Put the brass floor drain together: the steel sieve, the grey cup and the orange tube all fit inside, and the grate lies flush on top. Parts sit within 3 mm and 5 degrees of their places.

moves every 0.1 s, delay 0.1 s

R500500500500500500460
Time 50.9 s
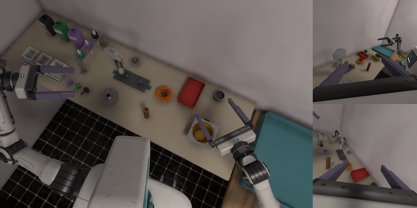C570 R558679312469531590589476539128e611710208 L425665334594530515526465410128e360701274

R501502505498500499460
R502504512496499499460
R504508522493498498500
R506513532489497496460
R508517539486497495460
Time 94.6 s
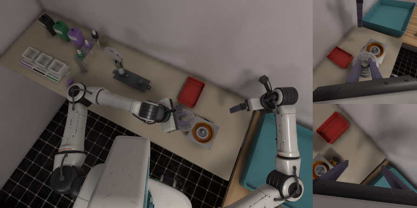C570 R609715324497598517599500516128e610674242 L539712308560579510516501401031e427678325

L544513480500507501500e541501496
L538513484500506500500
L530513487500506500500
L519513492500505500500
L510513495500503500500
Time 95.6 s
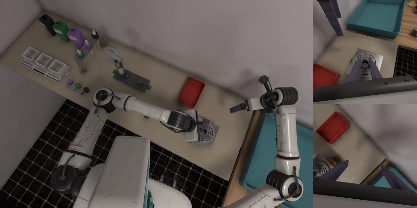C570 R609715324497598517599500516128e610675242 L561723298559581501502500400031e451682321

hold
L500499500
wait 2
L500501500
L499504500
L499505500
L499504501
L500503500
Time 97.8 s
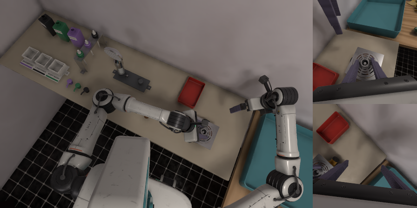C570 R609715324497598517599500516128e610675242 L561724298559580501502500400046e451682321

L491475496500500500540
L480474492500500500540
L470475487500500500540
L463477485500500500540
L462479484500500501540
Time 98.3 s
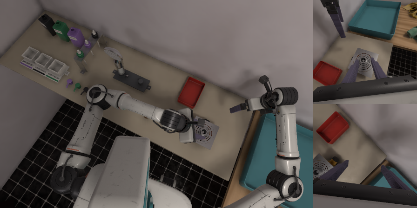C570 R609715324497598517599500516128e610675242 L551710294560580502502501400067e443675324

L465481485500500501540
L469484487499500500540
L477488490499500500540
L485492493500500501540
L493497497500500501540
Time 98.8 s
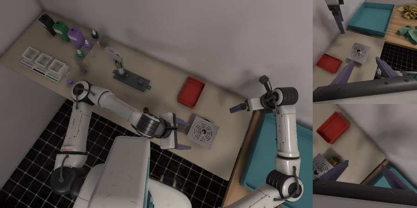C570 R609715324497598517599500516128e610675242 L535702288560580502502500400086e434671325

L498499499500501500540
L499500500499501500523
hold
hold
hold
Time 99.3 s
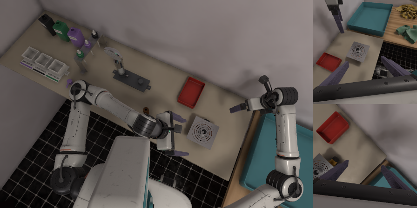C570 R609715324497598517599500516128e610675242 L533701287559580501502500400128e433671325

hold
hold
hold
hold
hold
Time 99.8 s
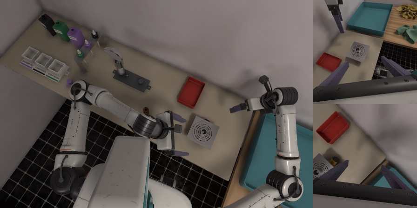C570 R609715324497598517599500516128e610675242 L533701287559580501502500400128e433671325

hold
hold
hold
hold
hold
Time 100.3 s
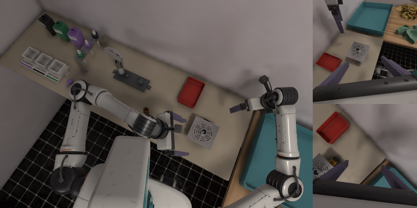C570 R609715324497598517599500516128e610675242 L533701287559580501502500400128e433671325

done
